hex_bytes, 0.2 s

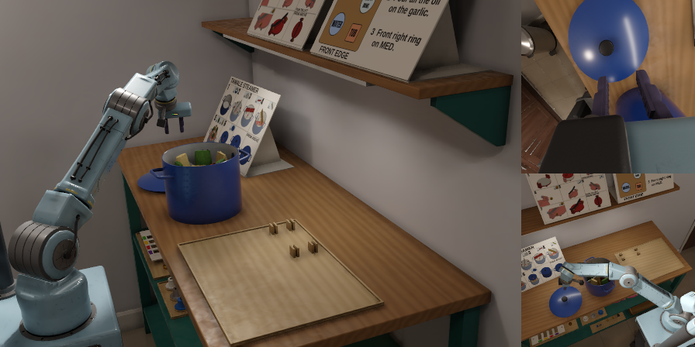R -325 513 1814, -6 95 30, 98 0 18, 36. Camera 706, -2 35 94, 100 5 0

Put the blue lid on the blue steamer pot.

8D975A97E701898AAE7F9
